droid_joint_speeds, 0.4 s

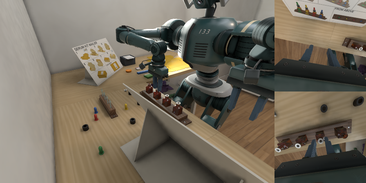R joints 94 23 -97 126 -90 83 -77, 298 -37 94, 0 0 -100, 0 -100 0, 29. L joints 93 92 -74 132 102 -104 42, 292 362 194, 1 0 -100, 0 -100 0, 47. Torso joints 363. Base. Camera 708 501 454, -41 -77 -49, -87 49 -4

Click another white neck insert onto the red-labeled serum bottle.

[0.03, 0.00, 0.04, 0.00, 0.05, 0.02, 0.00, 0.74, 0.00, 0.00, 0.00, 0.00, 0.00, 0.00, 0.00, 0.57, 0.000, 0.000, 0.000, 0.000]
